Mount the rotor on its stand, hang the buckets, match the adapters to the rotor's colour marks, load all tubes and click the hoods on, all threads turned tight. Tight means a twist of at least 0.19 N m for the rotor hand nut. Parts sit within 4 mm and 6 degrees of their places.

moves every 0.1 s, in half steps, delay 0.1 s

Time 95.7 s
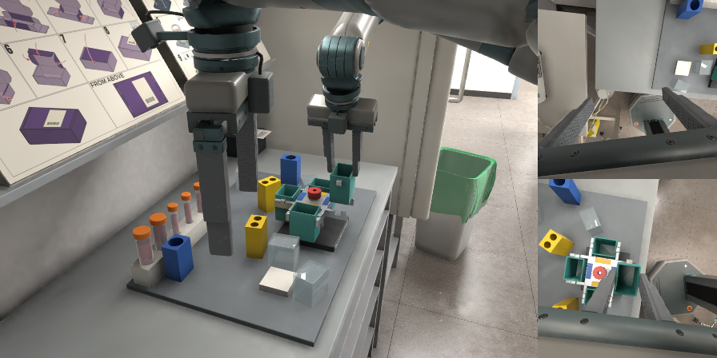C526 R538602457512596526592500460043e570515513 L488566357500600500516500599128e538498287

hold
hold
hold
hold
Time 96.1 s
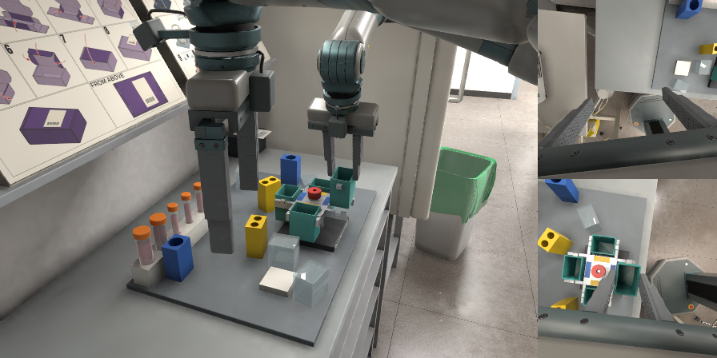C526 R538603456511596526592500460043e569516512 L489566357500600500516500599128e538498287

hold
R502498501
R501498503
hold
hold
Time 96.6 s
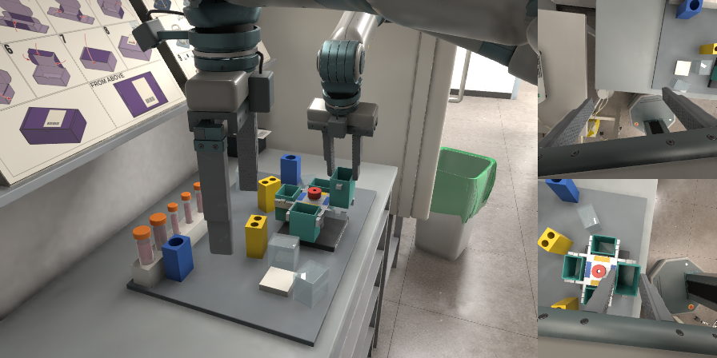C526 R538603456511596526592500460043e569516512 L489566357500600500516500599128e538498287

hold
R503506499
R504512497
R503512495
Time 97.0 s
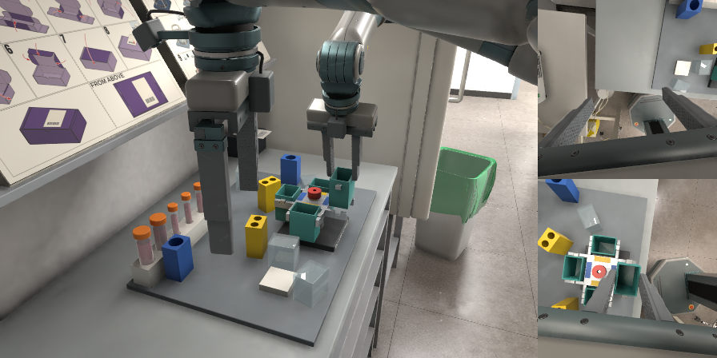C526 R538603457511596526592500460043e569516512 L489566357500600500516500599128e538498287

R501506494
R500506496498500499500
R502514501497500501500
R504532505492500503500
